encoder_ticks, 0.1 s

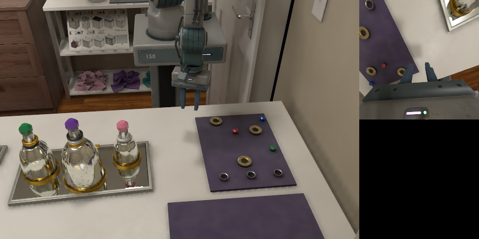R joints -18 31 -11 132 14 15 13, 439 53 114, 6 -2 -100, -30 -95 0, 31. Torso joints 601. Base. Camera 1304 -46 769, -77 6 -63, 7 100 0
1839,2402,1928,3545,2211,2217,2196,31,601,0,0,2048

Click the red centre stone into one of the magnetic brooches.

1721,2449,1893,3500,2265,2223,2328,31,601,0,0,2048
